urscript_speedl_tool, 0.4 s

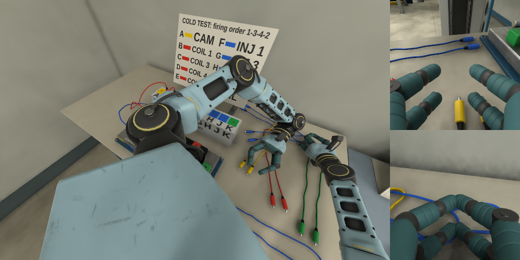R 513 484 325, 31 34 89, 94 0 -33, 0, tips 19 -4 129, 19 5 130, -19 5 130, -19 -5 130. L 222 454 185, -65 36 -67, -71 0 70, 30, tips 19 23 131, 19 -23 131, -19 -23 131, -19 23 131. Base. Head 68 52. Camera 1336, 0 79 61, 100 0 0

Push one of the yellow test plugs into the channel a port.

speedl(in_tool([-0.002, 0.000, -0.002, 0.00, 0.00, 0.00]), a=5) # right
rq_move(255) # right
set_thumb([0.000, 0.000, 0.000]) # right
set_index([0.000, 0.000, 0.000]) # right
set_middle([0.000, 0.000, 0.000]) # right
set_ring([0.000, 0.000, 0.000]) # right
speedl(in_tool([-0.019, 0.006, 0.001, -0.30, -0.02, 0.12]), a=5) # left
rq_move(224) # left
set_thumb([0.000, -0.014, -0.001]) # left
set_index([0.000, 0.020, -0.003]) # left
set_middle([0.000, 0.020, -0.005]) # left
set_ring([0.000, -0.021, -0.005]) # left
set_base([0.000, 0.000, 0.000])
set_head([0.00, 0.00])
